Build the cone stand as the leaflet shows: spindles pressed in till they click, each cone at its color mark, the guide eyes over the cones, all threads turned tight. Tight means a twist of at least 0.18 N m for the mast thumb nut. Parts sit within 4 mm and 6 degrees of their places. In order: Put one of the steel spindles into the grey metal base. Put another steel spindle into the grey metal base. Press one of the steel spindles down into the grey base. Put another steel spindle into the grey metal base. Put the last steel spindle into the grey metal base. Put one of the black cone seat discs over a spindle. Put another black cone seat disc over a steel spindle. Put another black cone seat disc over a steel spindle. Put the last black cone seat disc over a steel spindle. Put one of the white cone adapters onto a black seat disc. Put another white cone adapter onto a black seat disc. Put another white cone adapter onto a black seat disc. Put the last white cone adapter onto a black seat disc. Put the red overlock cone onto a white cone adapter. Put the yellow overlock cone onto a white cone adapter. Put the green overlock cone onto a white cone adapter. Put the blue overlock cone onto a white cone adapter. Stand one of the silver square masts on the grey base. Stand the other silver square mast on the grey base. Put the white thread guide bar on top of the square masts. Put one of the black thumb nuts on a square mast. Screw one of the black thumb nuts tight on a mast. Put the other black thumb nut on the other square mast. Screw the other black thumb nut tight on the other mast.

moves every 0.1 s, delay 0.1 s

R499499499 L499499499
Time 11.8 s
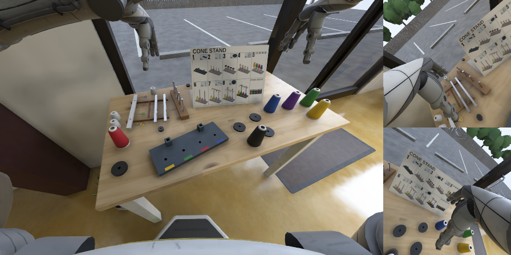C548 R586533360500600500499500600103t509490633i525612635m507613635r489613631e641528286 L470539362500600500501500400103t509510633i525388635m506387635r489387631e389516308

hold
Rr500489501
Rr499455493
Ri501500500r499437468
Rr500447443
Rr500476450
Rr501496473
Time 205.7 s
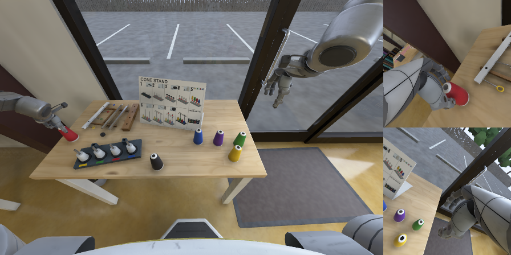C548 R577566345501600500516500599060t512512634i526589636m507589635r489543571e644507268 L320635368499600500587501450049t513482634i525417635m507416636r489457571e362537283

L501505498
L501503499
hold
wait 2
Lt501496500i500503500m500505499
Lt501495500i500504500m500506499
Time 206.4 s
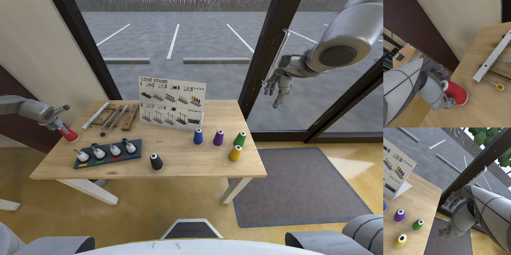C548 R577566345501600500516500599060t512512634i526589636m507589635r489543571e644507268 L320637368499600501587501450049t513482634i525417635m507416636r489457571e362539284

Lt501495500i500504500m500506500
Lt501496500i500504500m500505500
Lt501496500i500504500m500505500
Lt500501500i500504500m499500500
Li500504500m500499500
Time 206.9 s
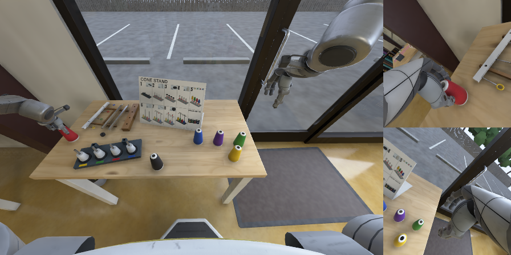C548 R577566345501600500516500599060t512512634i526589636m507589635r489543571e644507268 L320637368499600501587501450038t514477634i525423635m507423636r489457571e362539284

Lt500494499i500501500m500503499
Lt501488498i500502499m500506498r500500497
Lt501490499m500505499
Lt501490499r500500497
Lt501490498i499504499r500500497
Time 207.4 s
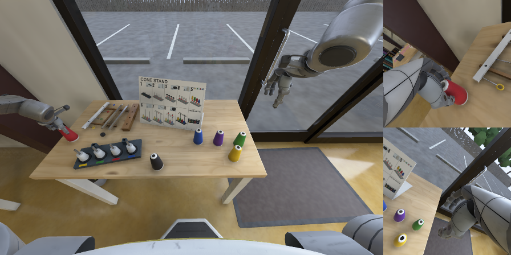C548 R577566345501600500516500599060t512512634i526589636m507589635r489543571e644507268 L320637368499600501587501450036t514476634i526423635m507424635r489457569e362539284

Lt501490498m500505498r500500497
Lt501491498m500506498r500500497
Lt500491498r500499497
hold
Lt500490498r500499497
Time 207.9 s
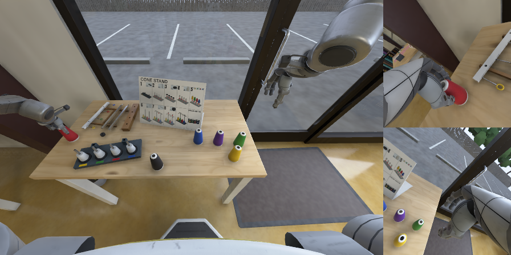C548 R577566345501600500516500599060t512512634i526589636m507589635r489543571e644507268 L320637368499600501587501450036t514476634i525423635m507424635r489456564e362539284

L501494499t501490498
L501486499t501489498r500499498
L506477497500501500500t500489498i500505499e500483495
L514470494500503500500t500489498r500499499
L525469491500504500500t501487497m500507498r500499499
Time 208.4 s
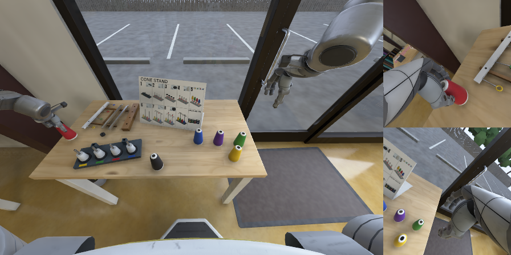C548 R577566345501600500516500599060t512512634i526589636m507589635r489543571e644506268 L322631367499600501586501449036t514476634i526423635m507424635r489454561e362534283

L535474487499505500500t501486497i499506499
L542478484499505500500t501486497m499508498
L546481484499505500500t501486497
L547482484499506499500t501486497i499507499
L547482483499506499500t501486497
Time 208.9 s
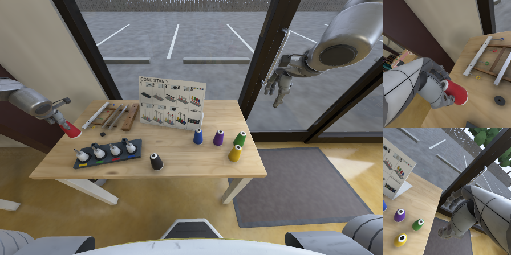C548 R577566345501600500516500599060t512512634i526589636m507589635r489543571e644507268 L342619360498600501581502441035t514476634i525423635m506424635r489454560e359521272

L547482483500505499500t501486498
L547483483499505499500t501486498
L548483483499506500500t501486498e501490494
L547482483499506500500t501486497e502490496
L547482483499505499500t501486497e502492497
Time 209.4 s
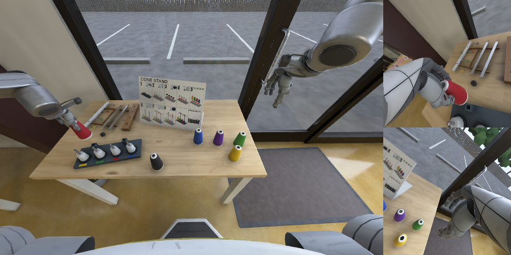C548 R577566345501600500516500599060t512512634i526589636m507589635r489543571e644507268 L366610352498600501574502433035t514476634i525424635m506425635r489454560e358516264

L547483483499505499500t501486497e503492500
L547483484499506500500t500486497e503493503
L546483484499506500500t500486497e504495506
L543489484499505499500t500486497e505494509
L540498486499505499500t500486497e507494515
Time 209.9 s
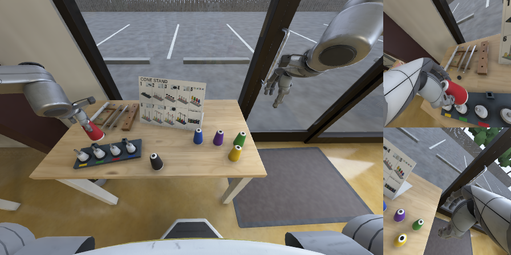C548 R577566345501600500516500599060t512512634i526589636m507589635r489543571e644507268 L391601343499600501567502426035t514476634i525424635m506425635r489454560e359512263

L530507489499504500500t500486497
L515514494500503500500t500486497
L505515497t500486497
L501511498t500486497
L500506498t500486497
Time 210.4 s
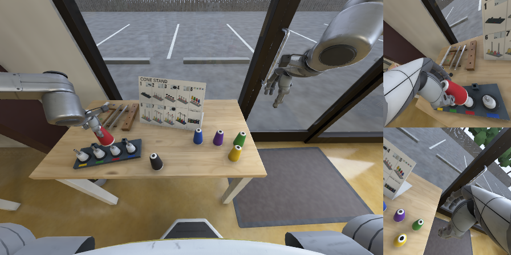C548 R577566345501600500516500599060t512512634i526589636m507589635r489543571e644507268 L401606339499600501563502422035t514476634i525424635m506425635r489454560e361511269

Lt500486497
Lt500486497
Lt500486497m501507498
Lt500486497
L500500499t500486497
L500501498t500486497i499506499
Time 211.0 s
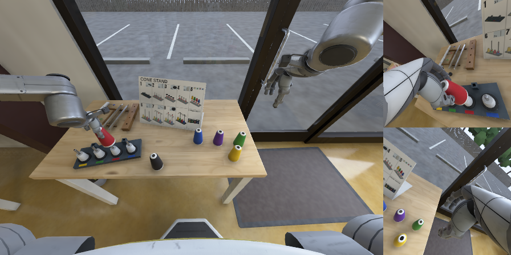C548 R577566345501600500516500599060t512512634i526589636m507589635r489543571e644507268 L401608339499600501563501422035t514476634i525424635m507425635r489454560e361512270

L501502498t500486497
L501502498t500486497
L500503499t500486497
L500504499t500486497
L500506499t500486497
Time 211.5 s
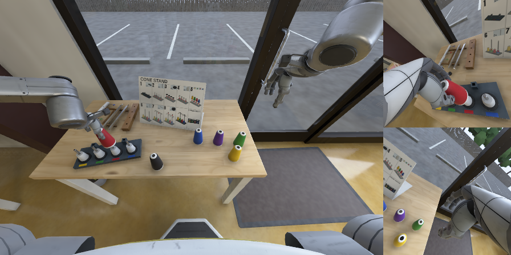C548 R577566345501600500516500599060t512512634i526589636m507589635r489543571e644507268 L401610339499600501563501422035t514476634i525424635m507424636r489454560e361512271

L500507499t500486497
L500509499t500486497
L500513498t500486497
L500517498t500486497
L500519499t500486497
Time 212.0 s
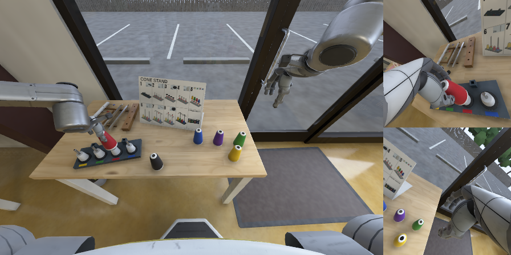C548 R577566345501600500516500599060t512512634i526589636m507589635r489543571e644507268 L401615339499600501563501422035t514476634i525424635m507424636r489454560e362514274

L501520499t500486497e505507516
L501519499t500486497e505507515
L500517499t500486497e505507513
L499514498500500500500t500486497
L500509499t500486497
